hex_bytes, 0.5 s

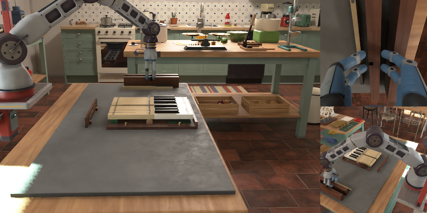R -50 389 1739, -1 100 -1, -5 1 100, 33, tips 18 -24 146, 18 25 146, -18 24 146, -18 -24 146. Base. Camera 1286, 0 31 95, 100 -1 0

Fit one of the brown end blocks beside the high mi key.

7FF802869800800800BE98008008008008008008007F47FD800800800800800800
